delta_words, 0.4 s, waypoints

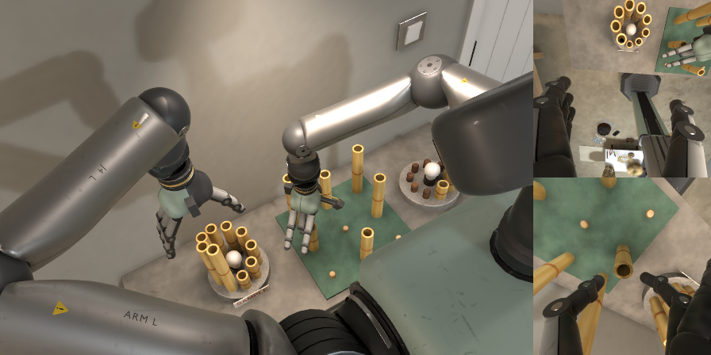R -33 971 612, 0 100 -1, -40 -1 -91, 47, tips 0 -33 145, 23 103 129, 0 32 147, -23 103 129. L -223 659 422, 0 100 0, 90 0 45, 126, tips 0 76 145, 23 -74 147, 0 -74 147, -23 -74 147. Base. Camera 1953, -12 78 61, 99 15 0

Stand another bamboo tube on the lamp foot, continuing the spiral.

R down 21 near 4 close 13t500504500i500498501m500492498r500499501 L right 0 tipaway 0 B500500500
